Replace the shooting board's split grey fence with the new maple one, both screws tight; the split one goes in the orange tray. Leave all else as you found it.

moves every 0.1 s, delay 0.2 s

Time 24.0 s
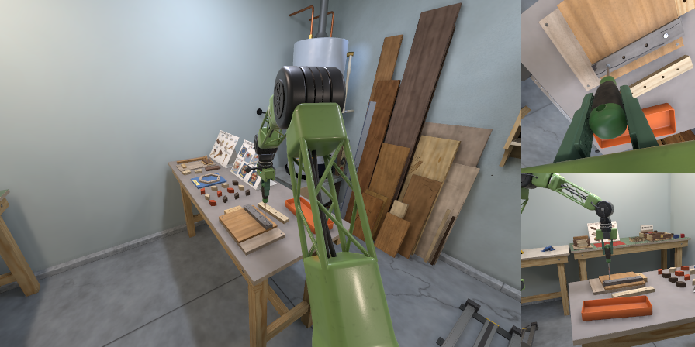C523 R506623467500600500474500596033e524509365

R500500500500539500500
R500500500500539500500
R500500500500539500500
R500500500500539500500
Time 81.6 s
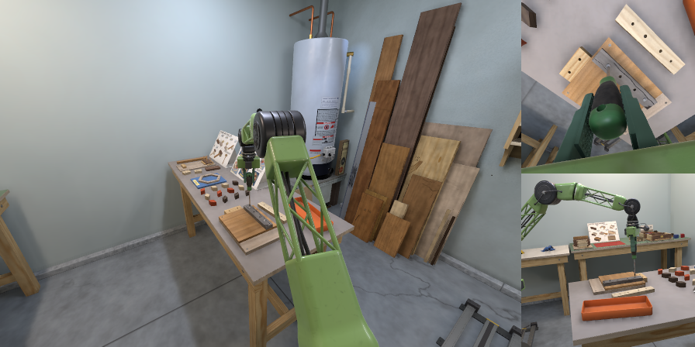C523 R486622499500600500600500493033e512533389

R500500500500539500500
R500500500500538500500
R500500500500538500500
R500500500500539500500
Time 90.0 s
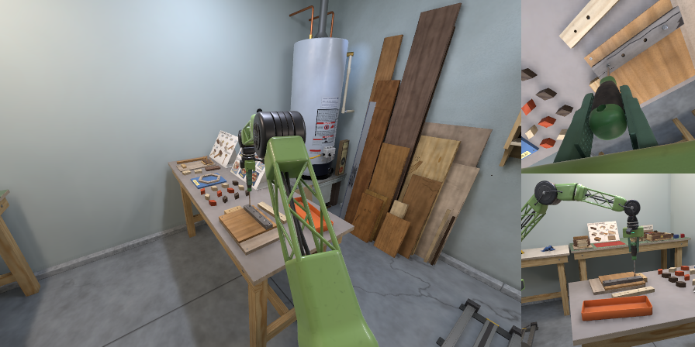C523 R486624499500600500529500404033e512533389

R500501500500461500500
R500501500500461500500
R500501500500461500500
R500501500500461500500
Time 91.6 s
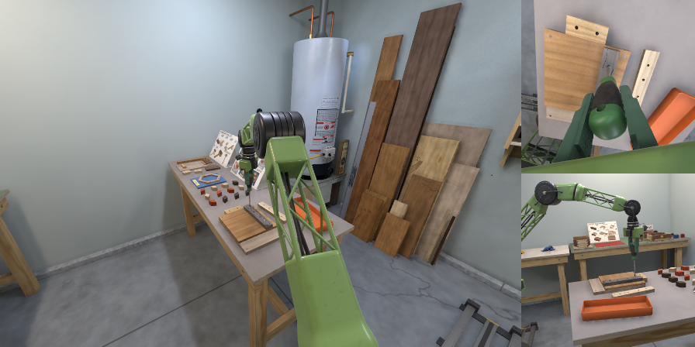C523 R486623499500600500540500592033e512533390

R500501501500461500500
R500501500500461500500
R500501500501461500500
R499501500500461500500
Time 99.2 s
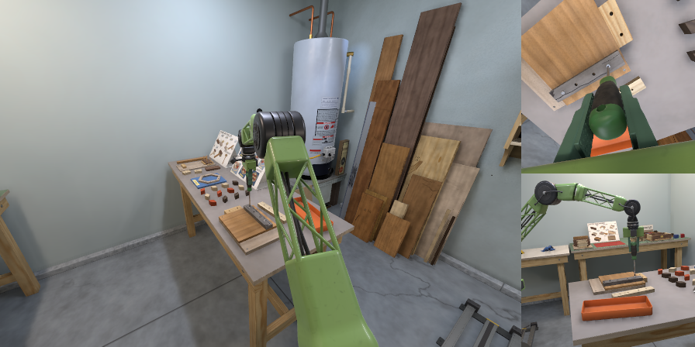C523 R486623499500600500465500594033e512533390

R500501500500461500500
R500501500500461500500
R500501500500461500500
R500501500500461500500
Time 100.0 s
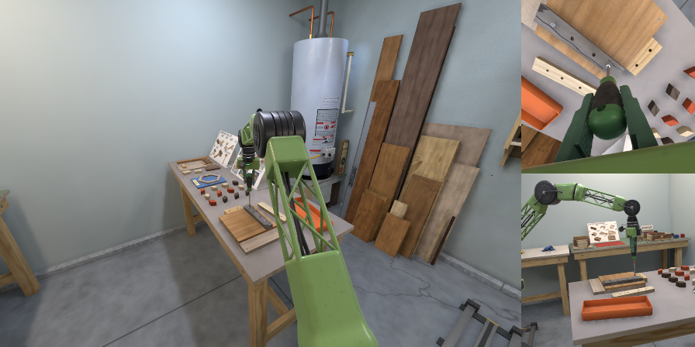C523 R486623499500600500400500505033e512533389

hold
R499495501500503500500
R498489500500507500500
R496487499500516500500
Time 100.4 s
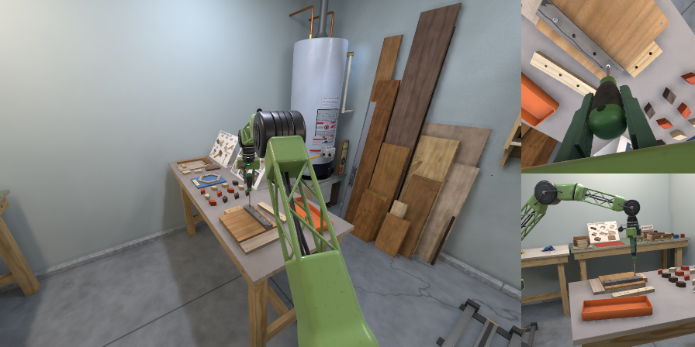C523 R486623499500600500400500502033e512533389

R493489500500526500500
R490493501500531500500
R488496500500534500500
R488498499500535500500
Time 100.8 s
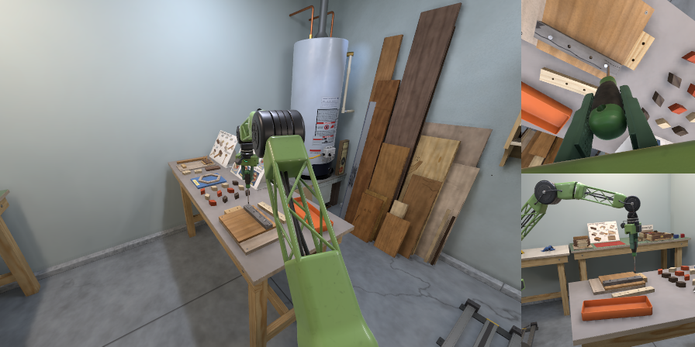C523 R483618499500600500405500532033e511532388

R488499499500535500500
R488499500500535500500
R487500500500535500500
R487501499500535500500
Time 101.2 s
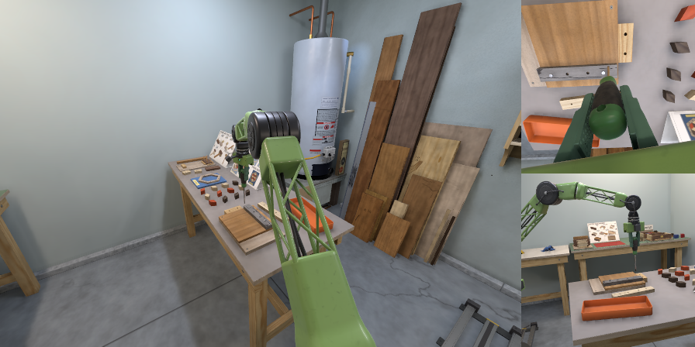C523 R478617498500600500435500576033e508533389

R487501499500535500500
R487501500500535500500
R487502500500535500500
R487502500500535500500
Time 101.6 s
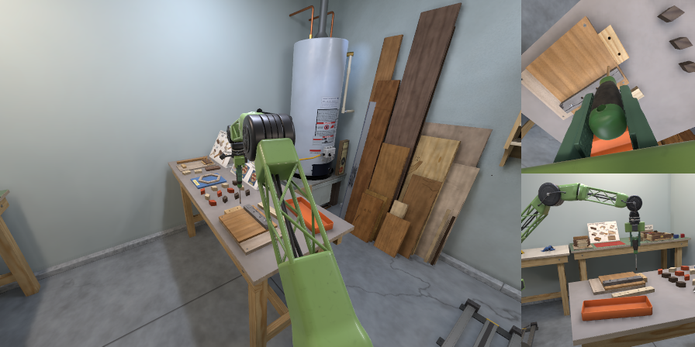C523 R472618498501600500484500599033e505535389

R487503500500535500500
R488504499500534500500
R488505499500534500500
R489506500500535500500
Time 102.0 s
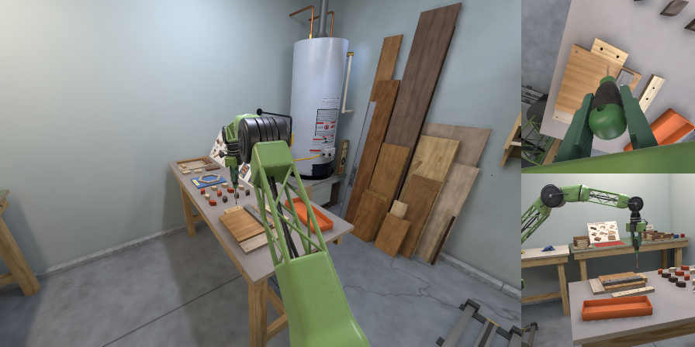C523 R466619498501600500537500593033e501537390

R490508500500533500500
R492511500500525500500
R493513501501516500500
R496510501500508500500
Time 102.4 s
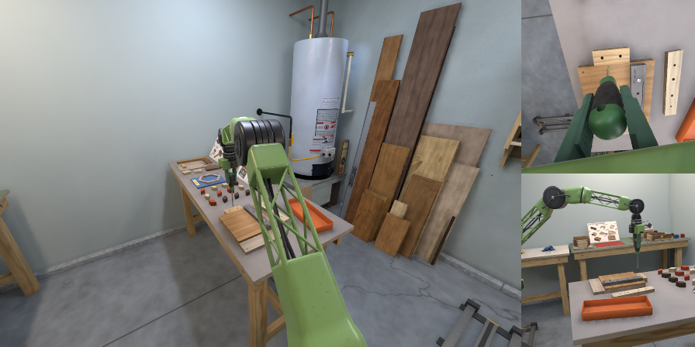C523 R462622498501600499578500563033e498539391

R499503500500503500500
R500500500
hold
hold
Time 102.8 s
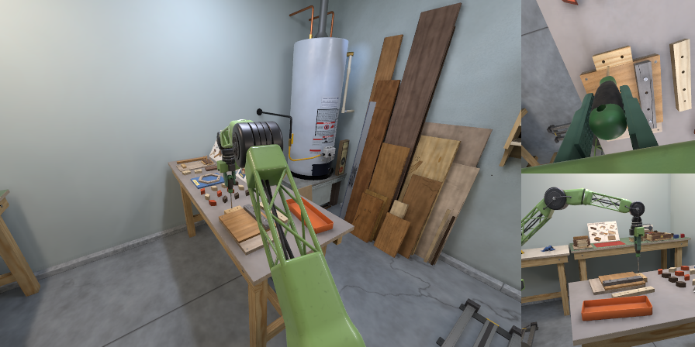C523 R460626498501600500584500554033e497540391

hold
R495503501
R491507503
R491510503
R495509502
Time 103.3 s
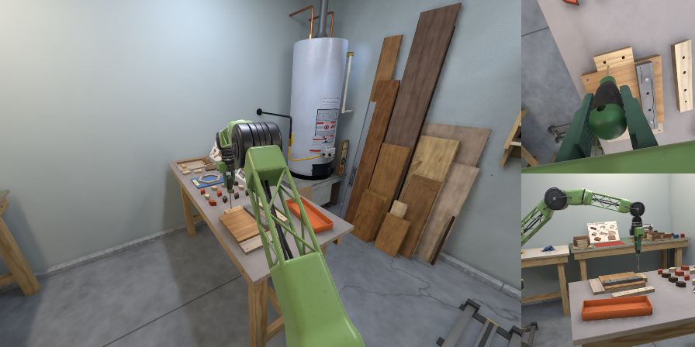C523 R459627499501600500584500554033e497541392

R498509501499500500500
R499510501
R498511502499500498500
R497511502498500497500
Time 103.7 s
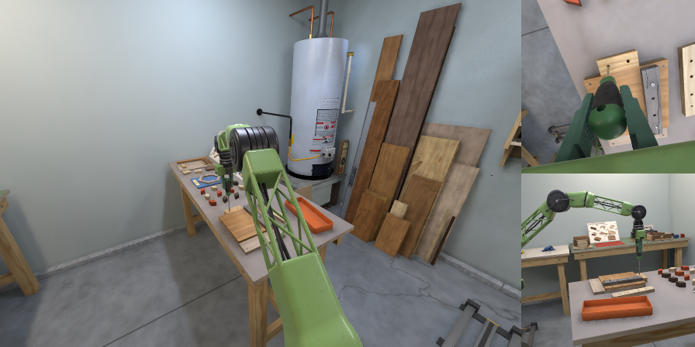C523 R457631500501600499584500554033e495544394

R496513502497500496500
R497511502498500497500
R498505501499500498500
hold
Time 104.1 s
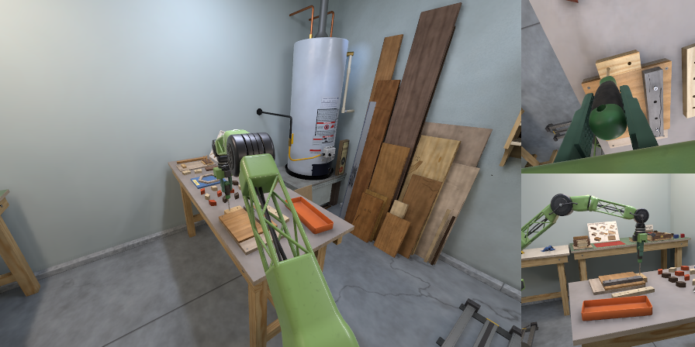C523 R455636500505600496584498554033e492549397

R500501500
hold
R500501500500500500520
hold
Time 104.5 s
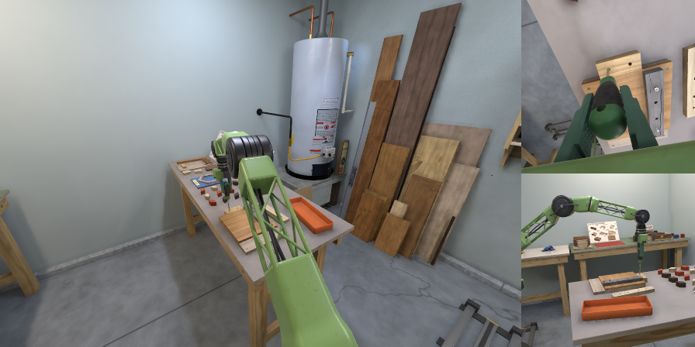C523 R455637501506600495584497554033e491551398

hold
hold
R500496500
R498477501
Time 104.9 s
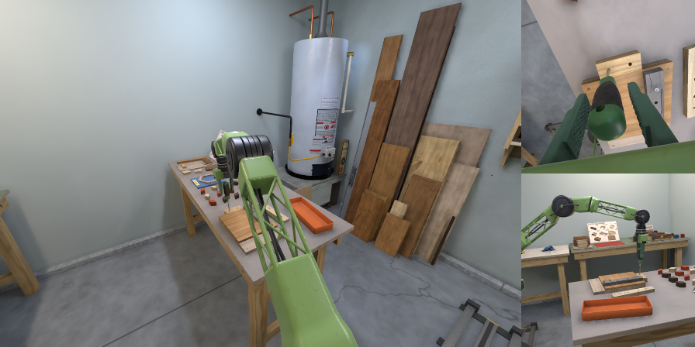C523 R455637501506600495584497554053e491551398

R498457502
R503450502
R511458501500500500470
R525477498501500501500
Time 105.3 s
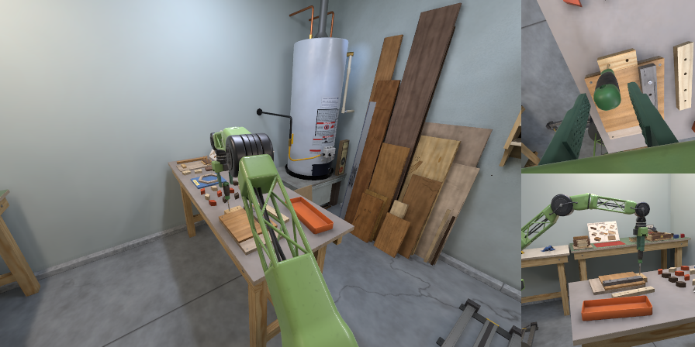C523 R455624501506600495584497554053e491550397

R537496496
R542516497501500502500
R538532498
R534540497501500501500
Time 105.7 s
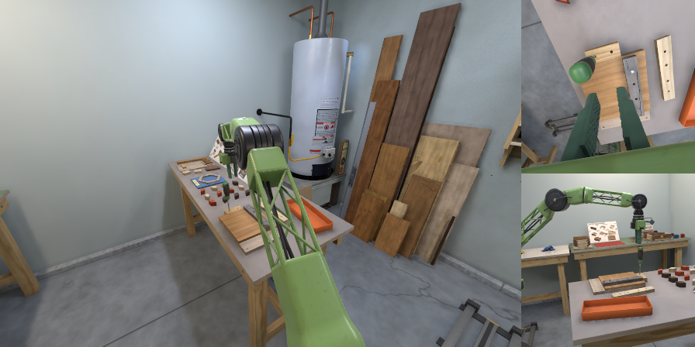C523 R467617500505600497584498554023e498542394

R528545497501500502500
R522548498501500502500
R517549499501500501500
R511549499501500501500
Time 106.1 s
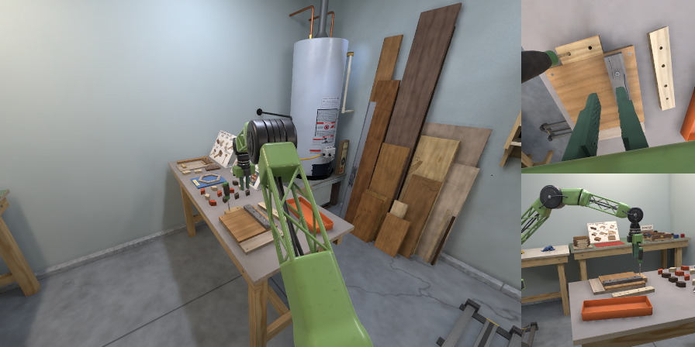C523 R481636499502600498584500554023e507539393

R507546499501500501500
R503538499501500501500
R501526500
R500512500
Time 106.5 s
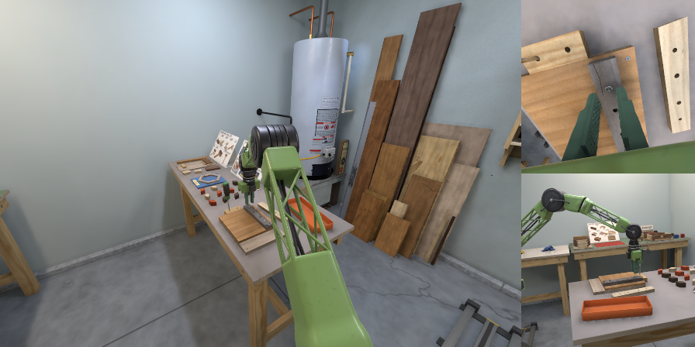C523 R486657499500600499584500554023e510543397

hold
hold
hold
R500500500500500500478
